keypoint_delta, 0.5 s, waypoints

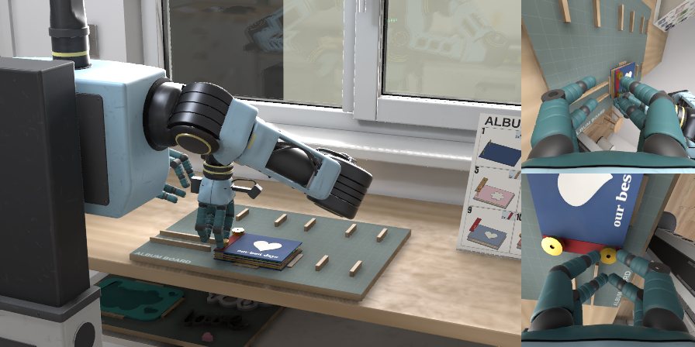R -100 656 1642, -8 100 2, -24 0 -97, 18, tips 18 -17 130, 19 18 131, -19 7 127, -19 -7 127. L -176 597 1789, 73 62 -29, 55 -78 -29, 31, tips 19 23 131, 19 -24 131, -19 -24 131, -19 24 131. Base. Camera 1513, 0 30 95, 100 1 0

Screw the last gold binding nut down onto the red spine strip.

R507499507533501478504501550t500508497i500489496m500499500r500501500 L500500500502497499497504501t500501500i500500500m500499500r500500500 B500500500
